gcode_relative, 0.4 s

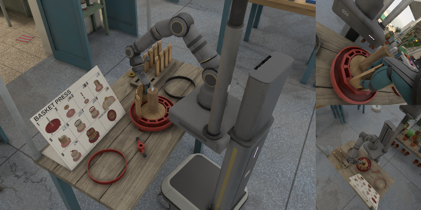R 380 133 120, 2 0 -100, -96 30 -2, 10, tips 14 25 104, 18 48 106, 3 47 105. Base. Camera -434 886 1108, 49 -51 -70, -72 -69 0

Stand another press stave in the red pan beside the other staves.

G91 G1 X-0.3 Y-0.3 Z-1.8 A0.0 B0.0 C0.0 S0.0
M100 (thumb) -0.6 -2.4 1.3
